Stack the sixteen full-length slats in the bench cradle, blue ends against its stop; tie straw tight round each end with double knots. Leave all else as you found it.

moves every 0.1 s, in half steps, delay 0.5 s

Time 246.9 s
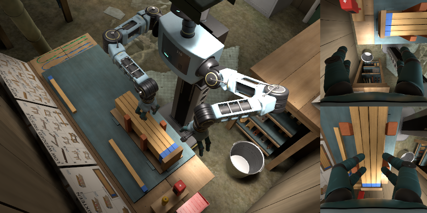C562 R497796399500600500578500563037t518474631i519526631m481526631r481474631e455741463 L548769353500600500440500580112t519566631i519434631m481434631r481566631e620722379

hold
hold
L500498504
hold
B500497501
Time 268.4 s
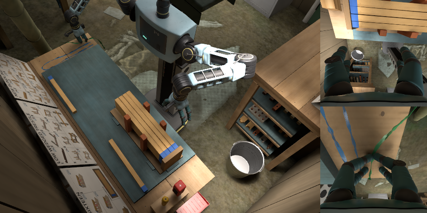C562 R382858574509599508438500578000t517492630i519506630m481521631r481480631e426755600 L531775391500600500433500574112t519566631i519434631m481434631r481566631e600728422

Rt499504500
Rt497503499
Rt497501498
Rt497497499
Rt497496499
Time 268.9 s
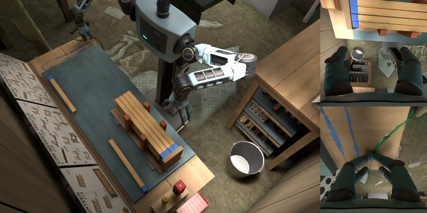C562 R388857579510599508437500578000t521494631i519507631m481521631r481480631e432753604 L531775391500600500433500574112t519566631i519434631m481434631r481566631e600728422

Rt497496499i500497499
Rt499497500i500497499
Rt501499501i500497500
Rt503502501
Rt503504501
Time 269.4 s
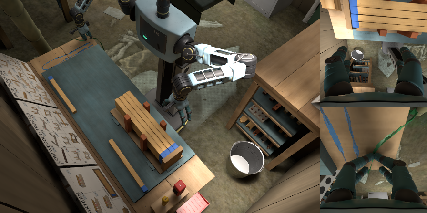C562 R388858579510599508437500578000t518493630i519507630m481521631r481480631e432753604 L531775391500600500433500574112t519566631i519434631m481434631r481566631e600728422

hold
Rt501502500i500501500
hold
Rt500502499
hold
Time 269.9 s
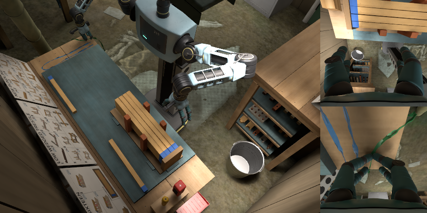C562 R388858580511599509438500578000t518492630i519506630m481521631r481480631e432753604 L531775391500600500433500574112t519566631i519434631m481434631r481566631e600728422

hold
R505504506500504500500i500499499
R511504509498510502500i500498499
R520502514498518504500
R526502517496522504500t500501500i500498500
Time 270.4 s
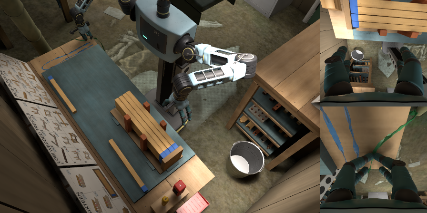C562 R389858580511599509437500578000t519493630i519507630m481521631r481480631e432753604 L531775391500600500433500574112t519566631i519434631m481434631r481566631e600728422

R530502519495524507500i500499500
R528502517493522511500t500499500
R524504514490518519500
R517508510483512530500
R515510509476508545500e573490527
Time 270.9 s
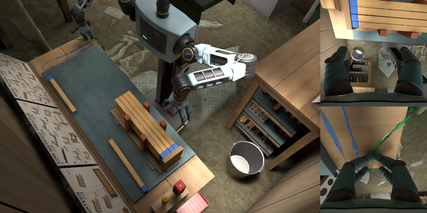C562 R390858580509599507442500582000t519494630i519507630m481521631r481480631e433752605 L531775391500600500433500574112t519566631i519434631m481434631r481566631e600728422

R513512507471506553500t500501500i500498499e587494529
R511512505471504553500t499502501
R508510503474502545500
R506508501t499503501i500499500
hold
